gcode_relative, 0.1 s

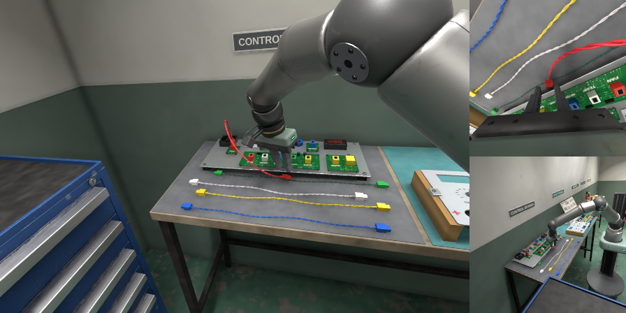R 434 -439 55, -22 -12 -97, 85 -51 -13, 26. Base. Camera 384 162 438, 27 -83 -49, -96 -25 -10

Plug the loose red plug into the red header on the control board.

G91 G1 X-0.8 Y-0.3 Z-7.3
